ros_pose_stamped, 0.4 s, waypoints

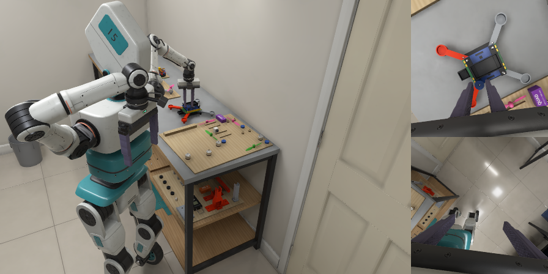R 318 -194 403, 0 0 -100, 0 -100 0, 128. L -22 704 85, 0 0 -100, 78 63 0, 32. Base. Camera 881 -875 1020, -37 75 -54, 89 46 3
right_pose: {position: {x: 0.3181, y: -0.1936, z: 0.4030}, orientation: {x: -1.000, y: 0.000, z: 0.000, w: 0.000}}
right_gripper: {position: 0.1280}
left_pose: {position: {x: -0.0218, y: 0.7044, z: 0.0852}, orientation: {x: -0.432, y: -0.902, z: 0.000, w: 0.000}}
left_gripper: {position: 0.0321}
base: {forward: 0.0000, left: 0.0000, turn_left: 0.000}

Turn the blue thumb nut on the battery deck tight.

right_pose: {position: {x: 0.3179, y: -0.1936, z: 0.4031}, orientation: {x: -1.000, y: 0.000, z: 0.000, w: 0.000}}
left_pose: {position: {x: -0.0218, y: 0.7047, z: 0.0852}, orientation: {x: -0.004, y: -1.000, z: 0.000, w: 0.000}}
base: {forward: 0.0001, left: -0.0001, turn_left: 0.000}
